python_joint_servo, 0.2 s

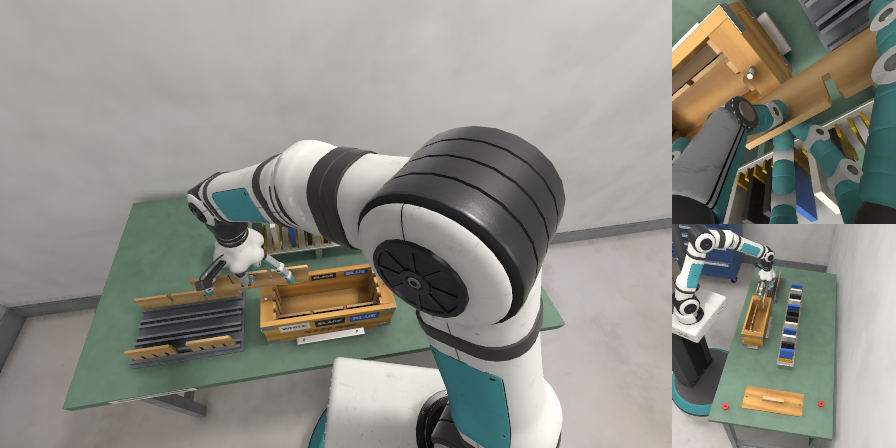R joints -58 20 107 0 53 42, 326 431 211, 0 0 -100, 96 27 0, 3, tips 0 -9 147, 90 -29 145, 6 8 147, -6 8 147, -90 -29 145. Torso joints 667. Base. Camera 16 198 826, 61 7 -79, 12 -99 0
arm.servo_j([-1.014, 0.343, 1.866, 0.005, 0.928, 0.734])
arm.gripper.move(0.003)
arm.move_thumb(0.000, -0.009, 0.147)
arm.move_index(0.090, -0.029, 0.145)
arm.move_middle(0.006, 0.008, 0.147)
arm.move_ring(-0.006, 0.008, 0.147)
arm.move_little(-0.090, -0.029, 0.145)
torso.move(0.667)
base.move(0.000, 0.000, 0.000)

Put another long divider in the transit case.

arm.servo_j([-0.934, 0.262, 1.977, -0.001, 0.903, 0.658])
arm.gripper.move(0.000)
arm.move_thumb(0.000, 0.007, 0.137)
arm.move_index(0.089, -0.029, 0.145)
arm.move_middle(-0.004, -0.006, 0.137)
arm.move_ring(0.002, -0.004, 0.139)
arm.move_little(-0.089, -0.029, 0.145)
